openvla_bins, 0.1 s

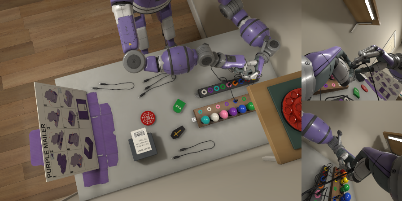R 408 -140 1024, 49 42 77, 87 -23 -43, 12, tips 15 28 124, 15 66 125, 6 43 74, -10 40 66. L 412 -128 1038, -96 25 12, -15 -83 54, 0, tips 18 -35 107, 19 -55 108, 7 -45 63, -10 -44 56. Base. Camera 1181, 1 -23 -97

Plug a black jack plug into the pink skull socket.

128 128 128 128 128 128 23 128 131 128 128 125 128 128 128 128 128 128 128 128 128 128 128 128 128 0 128 128 128 128 128 128 128 128 128 128 128 128 128 128 128
